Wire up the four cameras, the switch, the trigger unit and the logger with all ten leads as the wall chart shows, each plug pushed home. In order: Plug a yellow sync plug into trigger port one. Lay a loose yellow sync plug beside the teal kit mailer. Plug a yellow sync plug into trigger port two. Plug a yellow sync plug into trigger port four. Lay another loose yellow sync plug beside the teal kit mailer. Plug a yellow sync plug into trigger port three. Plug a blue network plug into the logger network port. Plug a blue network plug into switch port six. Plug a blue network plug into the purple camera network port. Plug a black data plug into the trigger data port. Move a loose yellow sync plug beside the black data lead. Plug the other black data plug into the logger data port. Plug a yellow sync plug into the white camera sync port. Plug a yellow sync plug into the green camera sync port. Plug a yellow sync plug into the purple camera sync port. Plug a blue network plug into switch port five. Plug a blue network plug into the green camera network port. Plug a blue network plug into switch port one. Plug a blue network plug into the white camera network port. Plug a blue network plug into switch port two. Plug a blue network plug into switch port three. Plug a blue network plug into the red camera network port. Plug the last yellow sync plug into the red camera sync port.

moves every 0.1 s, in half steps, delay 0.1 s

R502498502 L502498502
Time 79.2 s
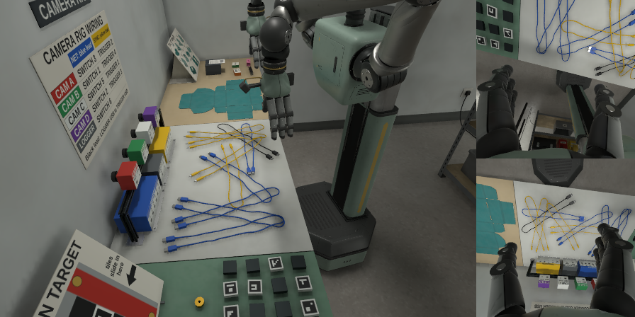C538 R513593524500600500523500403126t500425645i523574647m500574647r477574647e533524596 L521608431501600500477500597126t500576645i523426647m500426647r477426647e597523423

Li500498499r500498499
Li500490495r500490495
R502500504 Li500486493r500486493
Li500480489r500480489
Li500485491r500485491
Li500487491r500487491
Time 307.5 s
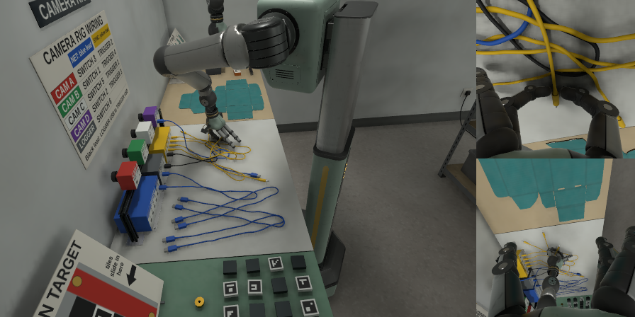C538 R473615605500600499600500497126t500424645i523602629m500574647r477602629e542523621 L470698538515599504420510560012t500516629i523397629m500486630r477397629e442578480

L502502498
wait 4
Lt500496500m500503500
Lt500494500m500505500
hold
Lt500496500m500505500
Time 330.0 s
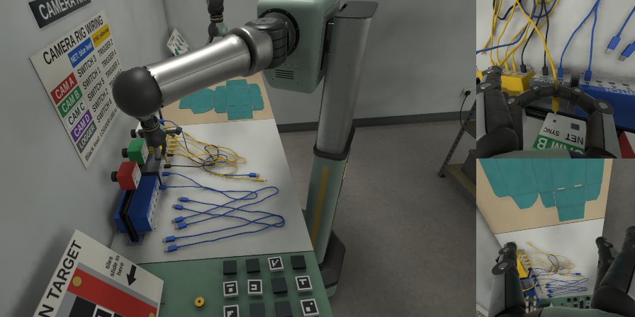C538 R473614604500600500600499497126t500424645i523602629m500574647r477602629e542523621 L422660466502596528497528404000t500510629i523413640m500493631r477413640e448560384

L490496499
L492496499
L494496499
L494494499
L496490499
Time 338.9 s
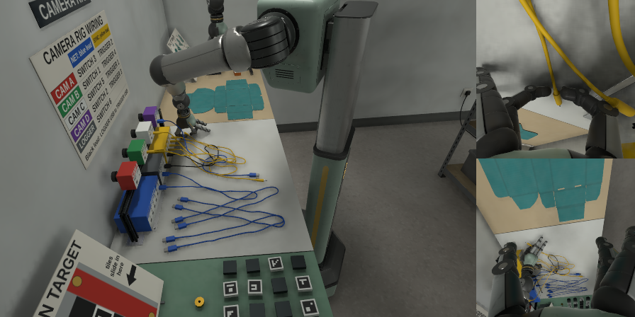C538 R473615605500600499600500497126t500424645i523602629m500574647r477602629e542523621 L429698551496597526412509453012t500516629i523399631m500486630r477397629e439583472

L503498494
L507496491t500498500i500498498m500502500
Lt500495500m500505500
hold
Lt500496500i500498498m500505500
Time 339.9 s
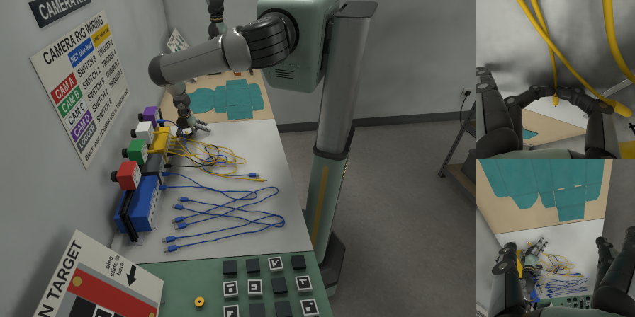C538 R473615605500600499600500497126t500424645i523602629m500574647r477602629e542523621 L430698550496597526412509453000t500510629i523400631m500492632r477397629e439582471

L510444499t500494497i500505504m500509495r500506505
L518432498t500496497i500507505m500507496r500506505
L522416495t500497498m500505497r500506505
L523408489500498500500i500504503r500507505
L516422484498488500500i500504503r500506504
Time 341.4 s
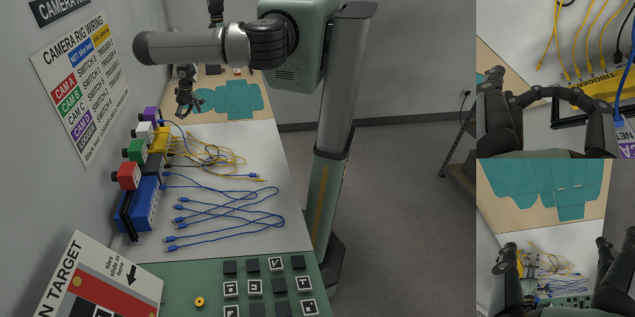C538 R473615604500600499600500497126t500424645i523602629m500574647r477602629e543523621 L431664539481598509455499411000t500509629i523415642m500495630r477418643e433563467

L489484477492464503500i500496498r500494497e507466525
L489484477495464505500i500497498r500496498e510466529
Re492494497 L491486477494464503500i500498499e509472525
L490486483494466503500r500499499e511474527
L490494485494472503500t500498500e511478525
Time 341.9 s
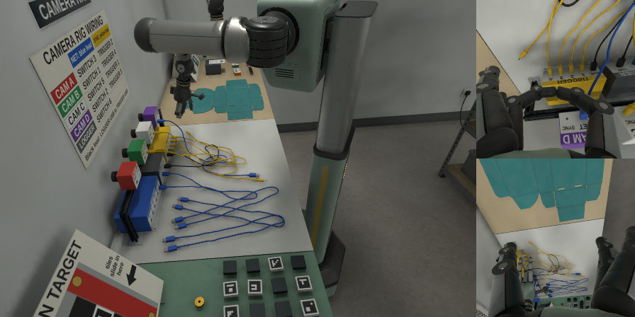C538 R473615605500600499600500497126t500424645i523602629m500574647r477602629e542522621 L428660534477597496487493401000t500510628i523410639m500495630r477410639e435556472

L480490486498484502500e505482511
L470492486500494500500
L464494488
L469496494
L483498496
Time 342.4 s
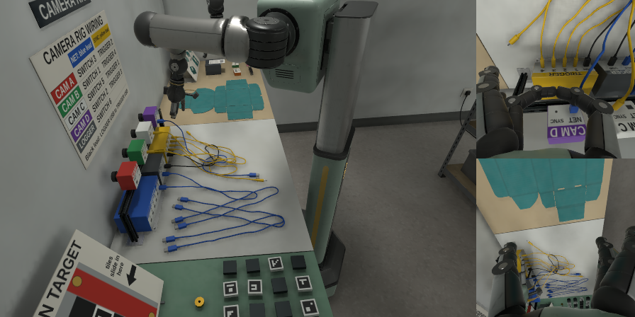C538 R473615604500600499600500497126t500424645i523602629m500574647r477602629e542522621 L421658531477597492498491400000t500509629i523410639m500495630r477410638e435552473

hold
Lt500499499
hold
hold
hold
L504502503500510500500i500499499m500501499r500499499
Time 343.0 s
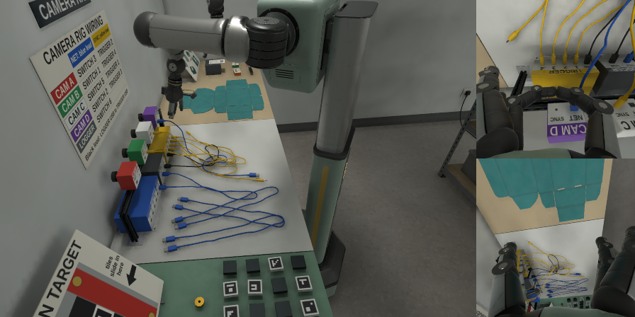C538 R473615605500600499600500497126t500424645i523602629m500574647r477602629e543523621 L420659531477597492498491400000t500509629i523410639m500495630r477410638e435552473

L509504511502520500500t500502500i500494496m500497500r500494496
L514508518504526500500t500506500i500490492m500493500r500490493
L515514524506530499500i500490492m500492500r500491493
L515518524508534499500i500493494r500493494
L515522522508536499500
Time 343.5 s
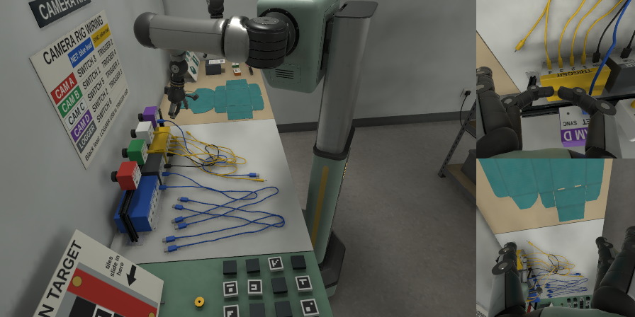C538 R473615605500600499600500497126t500424645i523602629m500574647r477602629e542522621 L422661536476597498480493402006t500513629i523401632m500489630r477401632e435553473

L512524519506536497500r500498498
L512526519506536497500
L513530521506534497500e500512502
L513534521505534495500
L513536521505536495500
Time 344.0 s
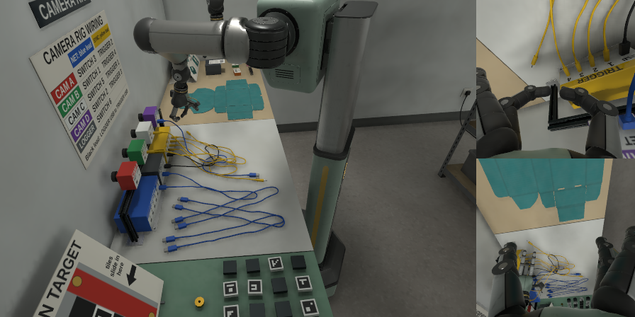C538 R473614604500600499600500497126t500424645i523602629m500574647r477602629e542522621 L426668542480597511448499414011t500515629i523398629m500486630r477398629e435556472

L513536521507536495500
L513536521508534497500
L513536521506534497500
L513532521506532497500e504538503
L510528519506528497500e504538501
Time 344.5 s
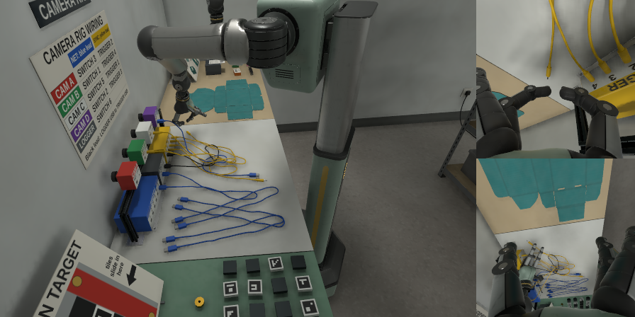C538 R473615604500600499600500497126t500424645i523602629m500574647r477602629e542522621 L429679549490597521423506436011t500515629i523398629m500486630r477398629e435562474

L507522511504520498500
L505514507502514498500
hold
L504500500502502500500
hold
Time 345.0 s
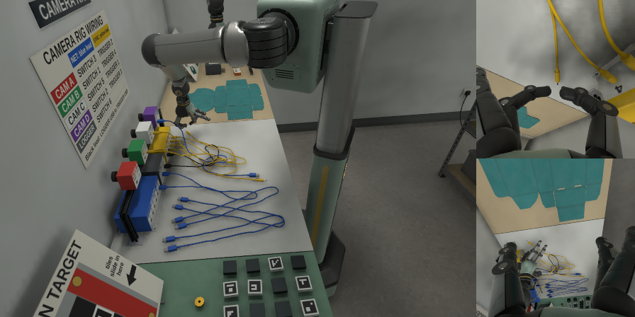C538 R473615605500600499600500497126t500424645i523602629m500574647r477602629e543523621 L431684553496597525414509450011t500515629i523397629m500486630r477398629e436568475

hold
hold
L502518498
L502538498
L504546498e512550502
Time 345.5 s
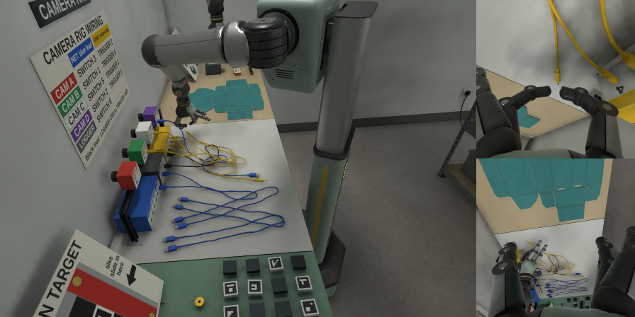C538 R473614604500600499600500497126t500424645i523602629m500574647r477602629e542523621 L431686553496597525414509450011t500515629i523397629m500486630r477398629e437569474

L502538500e512546500
L501532496
L502526498
L502522498
L502516498
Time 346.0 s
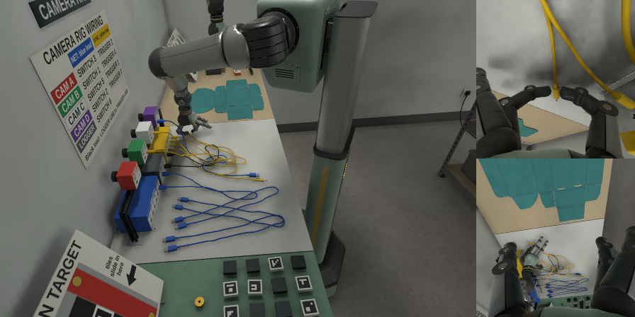C538 R473615604500600499600500497126t500424645i523602629m500574647r477602629e542522621 L431696553496597525414509450011t500515629i523397629m500486630r477398629e439578475

L500508498
L500502498
hold
hold
hold
L501496496
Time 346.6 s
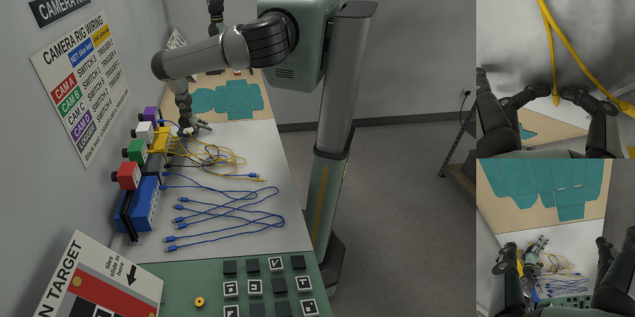C538 R473615605500600499600500497126t500424645i523602629m500574647r477602629e542522621 L431699553496597525414509450011t500515629i523397629m500486630r477398629e440580476

L503496494t500498500m500501500
Lt500495500m500505500
hold
Lt500496500m500505500
Lt500497500m500505500
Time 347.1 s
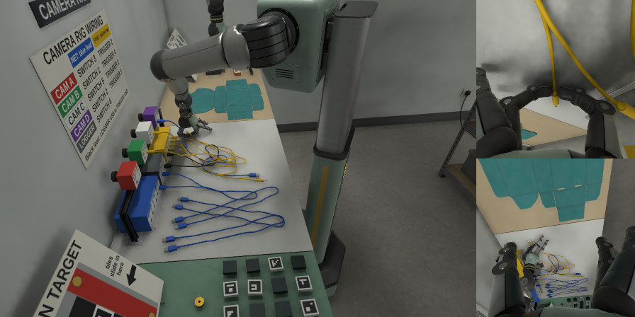C538 R473615604500600499600500497126t500424645i523602629m500574647r477602629e542522621 L432698552496597525414509450003t500511629i523397629m500490630r477398629e440580475

Lt500497500m500505500
Lt500500499m500502499r500500501
Lt500497498i500503503m500506497r500503503
Lt500495497i500506505m500509495r500506505
Lt500494497m500509495r500506505
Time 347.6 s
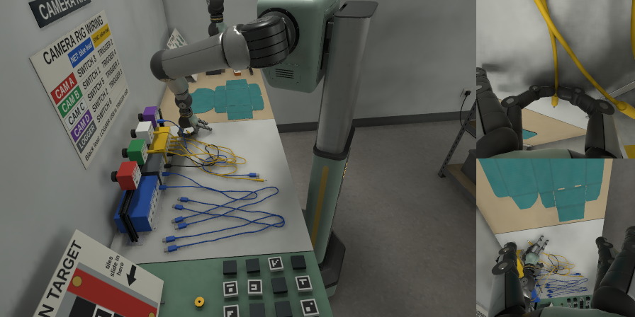C538 R473615605500600499600500497126t500424645i523602629m500574647r477602629e542522621 L432698552496597525414509450001t500511629i523398630m500492631r477399630e440580475

L502496498i500506505r500506505
L502484498i500506505r500506505
L502470498i500507505r500507505
L500468498i500506504r500507505
L501474496i500504503r500506504
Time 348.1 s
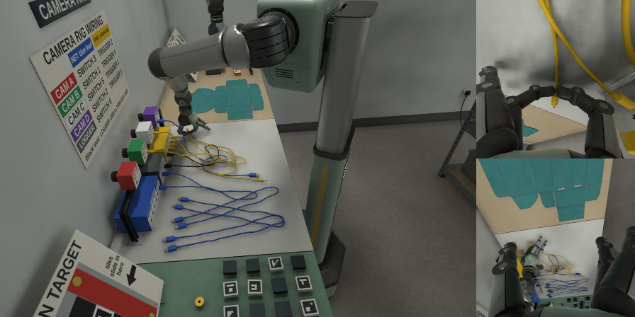C538 R473615605500600499600500497126t500424645i523602629m500574647r477602629e542522621 L432694552496597526414509450000t500510629i523409638m500492631r477409638e439578475

L500484496i500505503r500506503
L502492498
Li500502501r500503502
Li500502501r500505502
hold
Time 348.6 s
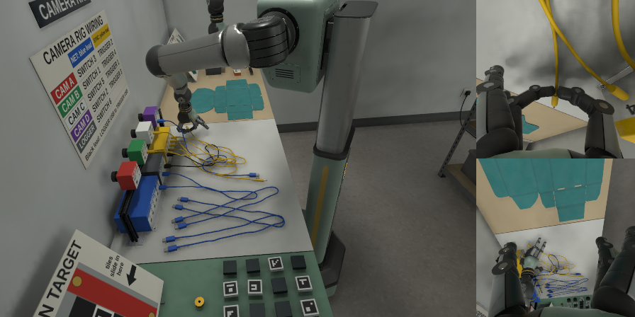C538 R473615605500600499600500497126t500424645i523602629m500574647r477602629e542522621 L432692552496597525414509450000t500510629i523414642m500492631r477416642e438576474

hold
L500510498502500498500i500502501r500503501
L500520498503502496500
L500524496503502496500
L498518496i500502501
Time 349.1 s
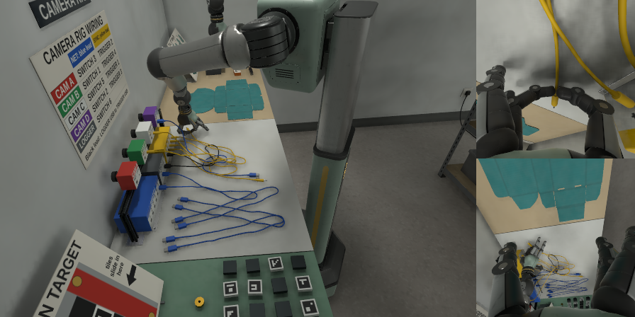C538 R473615605500600499600500497126t500424645i523602629m500574647r477602629e542522621 L432695552498596527414512451000t500510629i523417643m500492631r477422645e438578474

L501512496502500498500t500497497i500496498m500505496r500494497
Lt500502499i500488492m500499498r500483491
Lt500505500i500484489m500494500r500480488
Lt500505500m500493500r500485490
Li500490492m500495501r500490492
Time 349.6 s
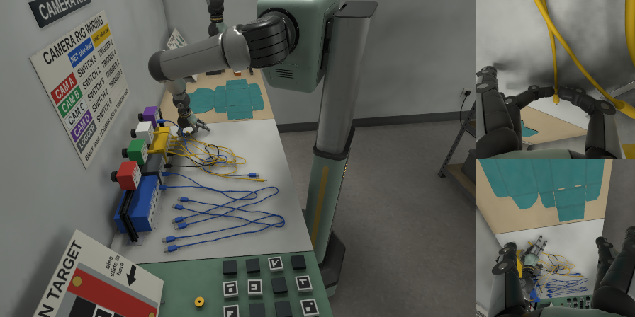C538 R473615605500600499600500497126t500424645i523602629m500574647r477602629e542522621 L432697552499596528414513451003t500512629i523407637m500491630r477408637e439580473

hold
hold
hold
L500504502r500499499
L499510504
hold
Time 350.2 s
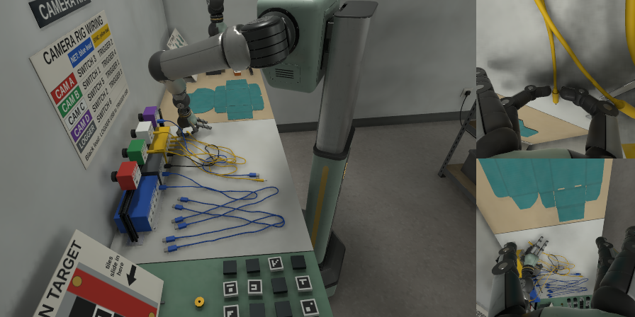C538 R473615605500600499600500497126t500424645i523602629m500574647r477602629e542522621 L431698553499596528414513451011t500515629i523397629m500486631r477398630e439580474

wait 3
Lt500501501
hold
hold
L501500496
Lt500499501m500502500
L503500494t500496501m500505500
Lm500505500
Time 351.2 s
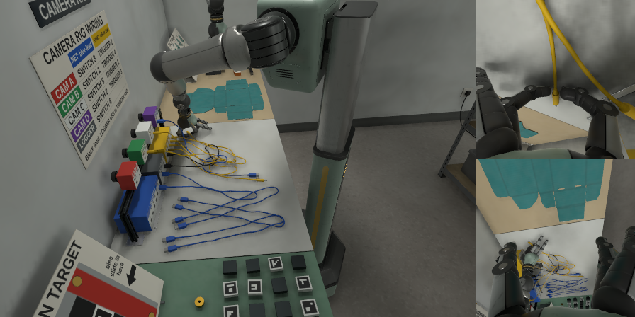C538 R473615605500600499600500497126t500424645i523602629m500574647r477602629e542522621 L431699553499596528414513451011t500515628i523397629m500486631r477397629e440581474

L502500498t500496500m500505500
Lt500496500m500505500
Lm500502500
Lt500499499m500503498r500501501
Lt500497498i500503502m500507496r500505504
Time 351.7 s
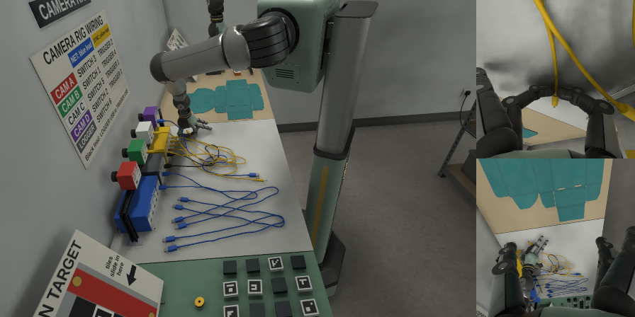C538 R473615604500600499600500497126t500424645i523602629m500574647r477602629e542522621 L431699553499596528414513451001t500510629i523397629m500492632r477397629e439581474

L502498498t500496497i500507506m500510494r500506505
L502484498m500508496r500506505
L500472498t500498499i500506505m500505497r500506505
L500466498i500506505m500504498r500506505e492476499
L502472498i500503502r500506504e494478501
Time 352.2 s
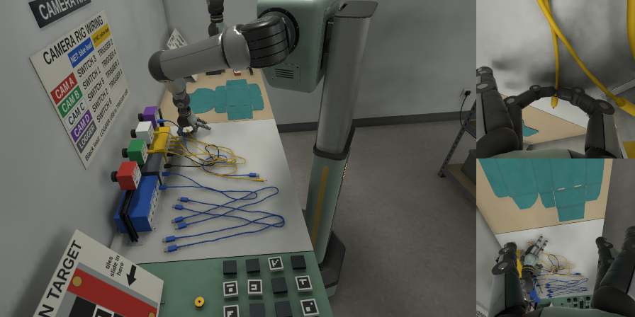C538 R473615605500600499600500497126t500424645i523602629m500574647r477602629e542522621 L431696553499596528414513451000t500510629i523404635m500493631r477404635e439579473

L502482498i500501500r500502501
Li500499499
Lr500501501
Lr500503502
hold
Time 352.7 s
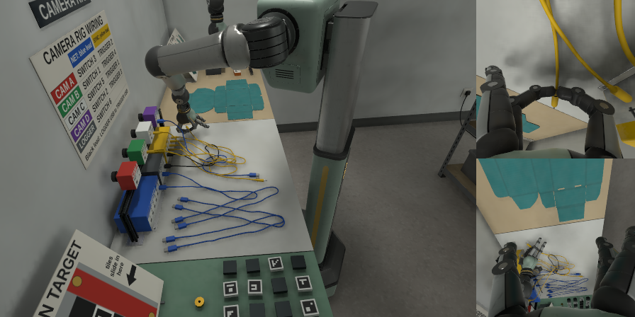C538 R473615605500600499600500497126t500424645i523602629m500574647r477602629e543523621 L431692553499596528414513451000t500511629i523410639m500493631r477408638e437576473

Lr500500499
Lr500500499
hold
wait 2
L502496498
L502478498
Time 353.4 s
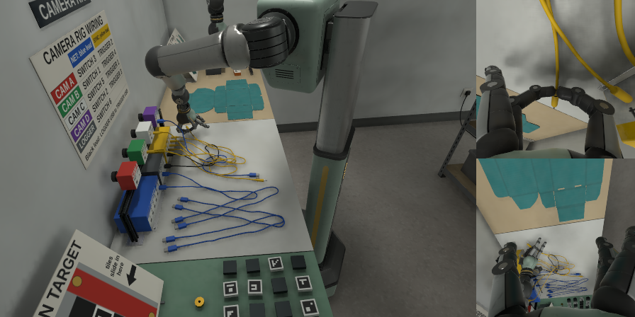C538 R473615605500600499600500497126t500424645i523602629m500574647r477602629e542523621 L431692553499596528414513451000t500511629i523410639m500493631r477411639e437576473

L504458498
L512444497
L522434495
L523424491500498500500
L518422484498494498500i500496497m500505498r500501501e488448483
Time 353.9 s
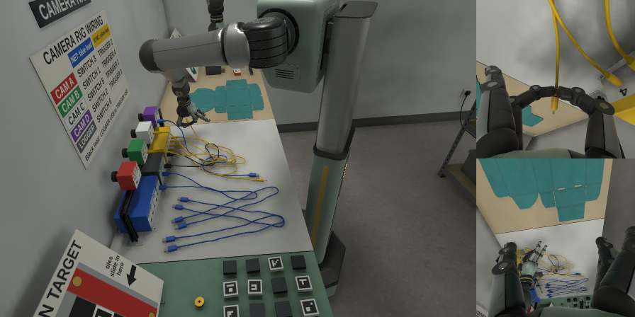C538 R473615605500600499600500497126t500424645i523602629m500574647r477602629e542523621 L434681553499596528414513451000t500511629i523410639m500493631r477411639e435569470

L512444480494482497500t500497498m500505497r500502502
L502468482490468497500i500498499m500506496r500503502
L498482482489464495500t500496498i500499500m500507496r500506503
L494482483489464495500t500497499m500505498r500505503
L493484477489464495500t500498499i500499499m500504498r500501501
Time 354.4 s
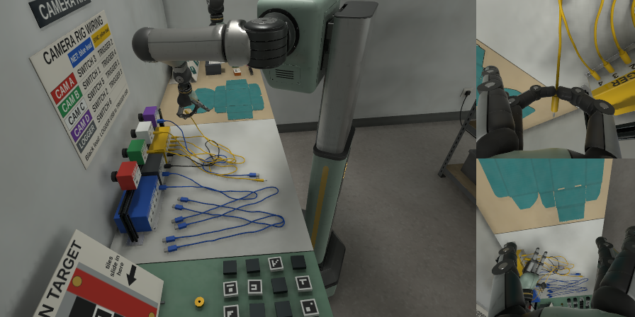C538 R473614604500600499600500497126t500424645i523602629m500574647r477602629e542523621 L436669549496597522424512437000t500511629i523409639m500493631r477414641e433561468

L493484475490464497500i500498498r500498499
L489484473490464497500i500497497r500497498
L489484475490464497500r500497498
L489484475489464495500e503492512
L491484475489464495500
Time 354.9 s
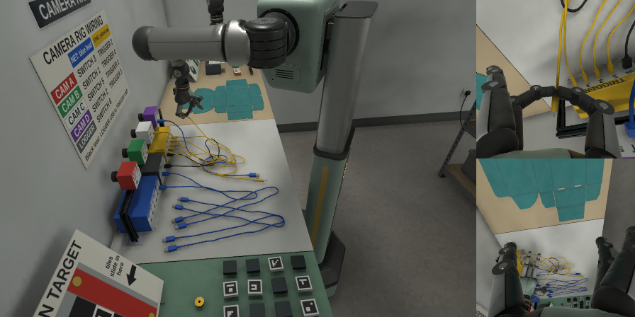C538 R473614604500600499600500497126t500424645i523602629m500574647r477602629e542523621 L433664542494599510453506412000t500511629i523411640m500493631r477414641e433560468

L491484475490464497500
L491486473490466497500
L489484475489466495500e504484516
L489484477489466495500e506476519
L492486481490466497500e509480521
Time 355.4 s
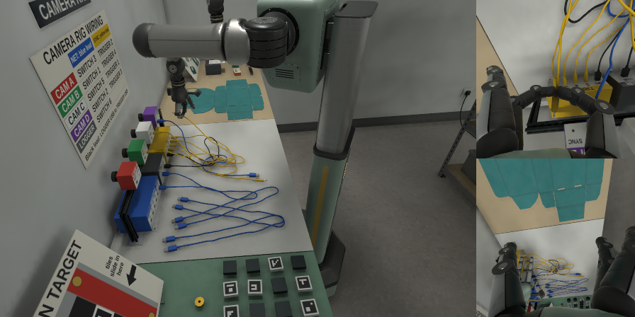C538 R473615605500600499600500497126t500424645i523602629m500574647r477602629e542522621 L430661536496600499481499402000t500511629i523411640m500493631r477413640e434557470

L492492485492472497500e506482519
L480492486496482499500
L468490486498494500500
L464494486
L471498492
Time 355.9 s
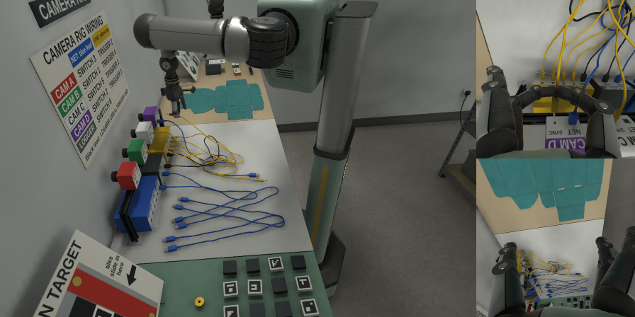C538 R473615605500600499600500497126t500424645i523602629m500574647r477602629e542522621 L426658532499600492505492400000t500511629i523411640m500493631r477413640e435553472

L483498496
hold
hold
hold
hold
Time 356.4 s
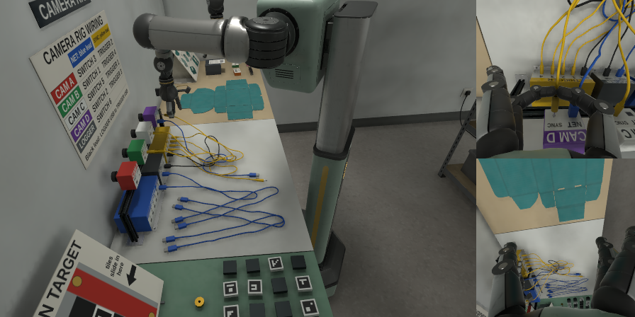C538 R473615605500600499600500497126t500424645i523602629m500574647r477602629e543522621 L420658531499600491505491401000t500511629i523411640m500493631r477413640e435553472

L504508498502498498500
L508516497501498496500
L507516495501498496500
L506512497502498498500
L504508498
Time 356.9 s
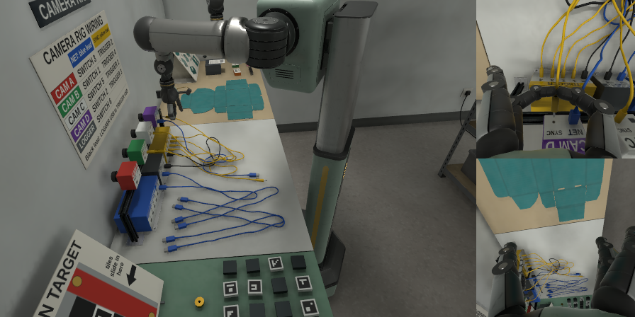C538 R473615605500600499600500497126t500424645i523602629m500574647r477602629e542522621 L421661531502600492506492401000t500511629i523411640m500493631r477413640e435555472

L504502498
hold
hold
hold
L498498496
L494496497500500498500
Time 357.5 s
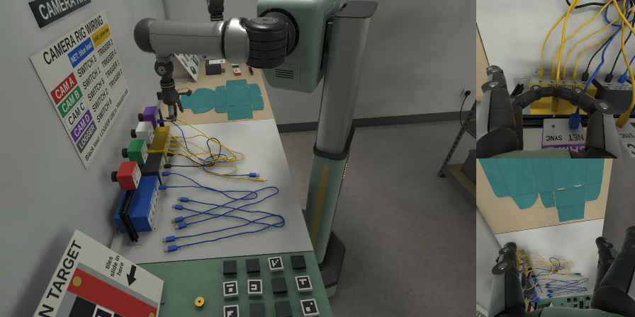C538 R473615605500600499600500497126t500424645i523602629m500574647r477602629e543522621 L422662531502600492507492401000t500511629i523411640m500493631r477413640e435556472

L491494495
L491494495498502500500
L489496495
L490496497500502500500
L491496495
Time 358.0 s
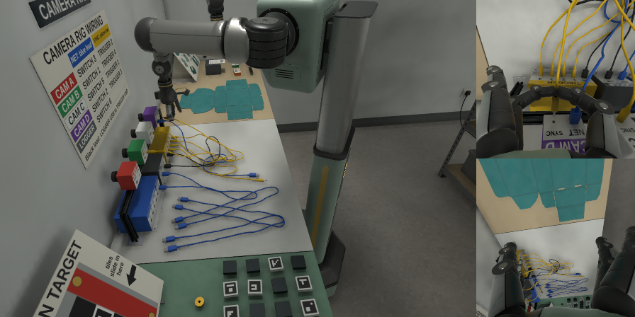C538 R473615605500600499600500497126t500424645i523602629m500574647r477602629e542522621 L419661531502600491506491401000t500511629i523411640m500493631r477413640e435556473

L489496495
L491496495
L493494495t500497498i500494496m500505497r500499500
L496490497i500495496m500506497r500500501
L500488496t500496498i500497498m500507496r500503502
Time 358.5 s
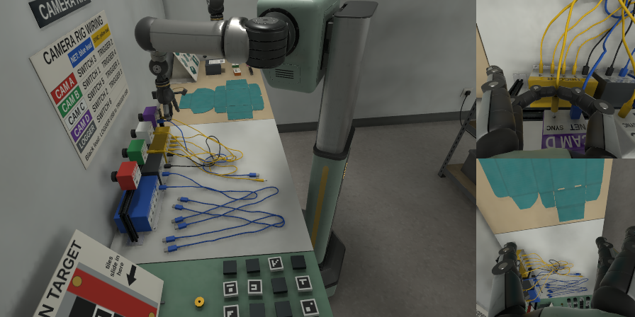C538 R473615605500600499600500497126t500424645i523602629m500574647r477602629e542522621 L417660531503600491505491401000t500511629i523411640m500493631r477413640e435555473

L500488496i500501500
L498488496i500505503
L496490497t500495497r500503502
L492494497i500506504m500508495r500504502
L492498497t500494496i500506504m500509494
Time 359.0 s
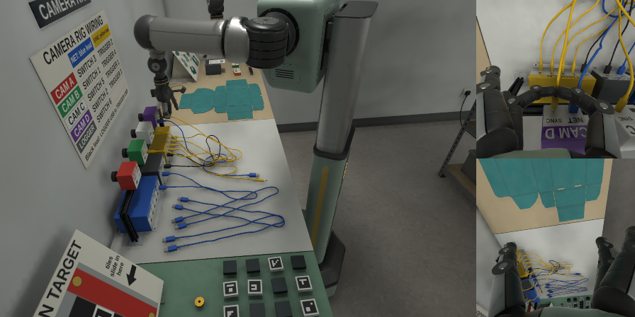C538 R473614604500600499600500497126t500424645i523602629m500574647r477602629e542522621 L416658530503600491505491401000t500511629i523411640m500493631r477416642e435554473

hold
Li500501501r500502501
Li500499499r500502501
Li500498498
Li500497498
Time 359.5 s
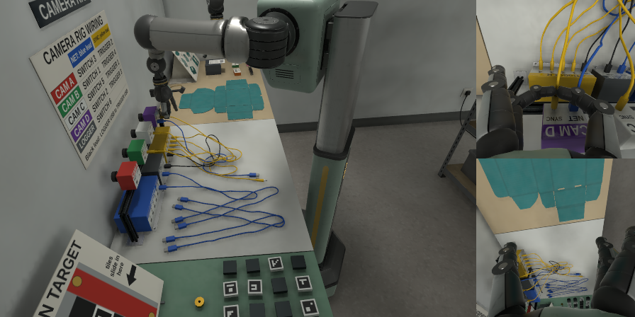C538 R473615605500600499600500497126t500424645i523602629m500574647r477602629e542522621 L415658530503600491505491401000t500511629i523415642m500493631r477420645e435554473

hold
hold
L494498497
L488498498
L483496496
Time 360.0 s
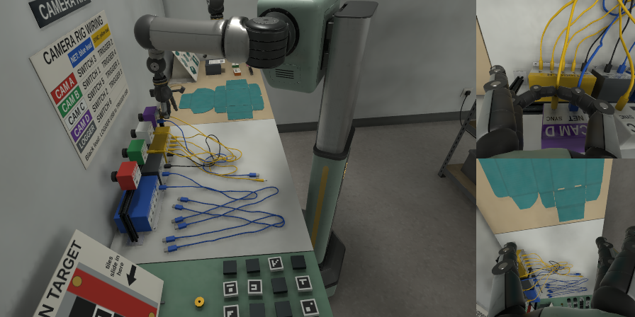C538 R473615605500600499600500497126t500424645i523602629m500574647r477602629e542522621 L415658530503600491505491401000t500511629i523415642m500493631r477421645e435554473

L483496494
L479498495
L479498495
L481498494500500502500
hold
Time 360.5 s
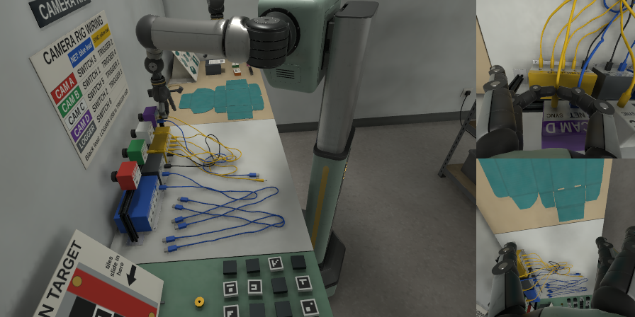C538 R474614605500600499600500497126t500424645i523602629m500574647r477602629e542522621 L413658530503600491505491401000t500511629i523414642m500493632r477421645e435554474

hold
hold
hold
L491498495
L493498495t500495497m500508495
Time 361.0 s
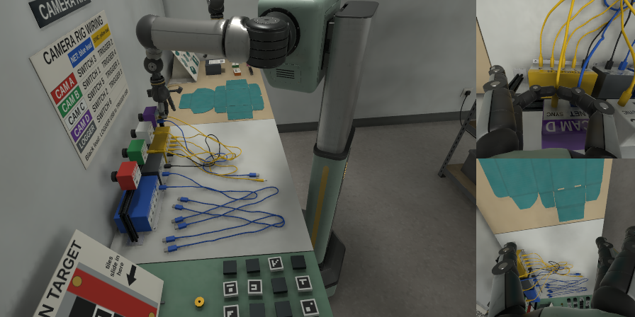C538 R474614605500600499600500497126t500424645i523602629m500574647r477602629e542522621 L413658530503600491504491401000t500511629i523414642m500493632r477421645e435555474

L495498495t500498499i500499500m500503498
L497498494t500501500m500499500
hold
L498494496i500500501
L505480495t500501500i500502501
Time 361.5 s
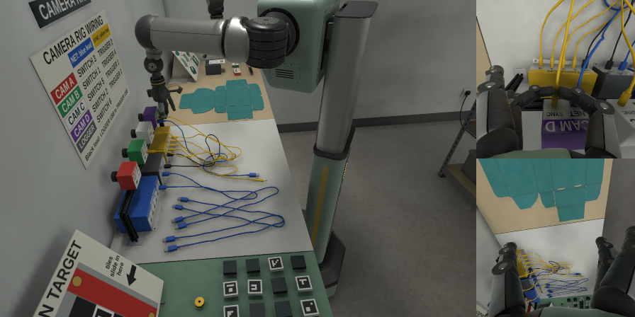C538 R473615605500600499600500497126t500424645i523602629m500574647r477602629e542522621 L413658530503600491505491401002t500511629i523414642m500491632r477421645e435554474

L519462494t500502500i500499500m500498500r500498499e497472490
L548458484502502500500t500506500i500496498m500494500r500494497e493466475
L571464469502506500500t500508500i500490493m500491499r500486492e489458457
L573486438504512500500t500511500i500487490m500490499r500484490e484464435
L562506414504516500500t500511500i500488491m500490499r500485490
